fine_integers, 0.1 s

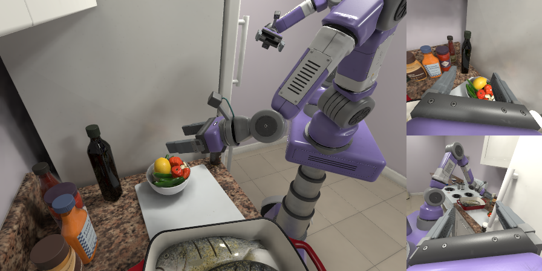R 311 -76 444, -14 99 -8, 93 16 34, 94. L 431 493 276, 93 4 -36, 4 -100 -2, 79. Camera 210 878 567, 32 -78 -54, -92 -39 2
31073,-7616,44444,-9490,-15712,-13165,9400,43067,49283,27588,-25603,-335,-17525,7900

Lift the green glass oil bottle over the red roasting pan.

31075,-7611,44443,-9480,-15712,-13159,9400,47549,50849,24974,-25372,-1017,-17607,7900
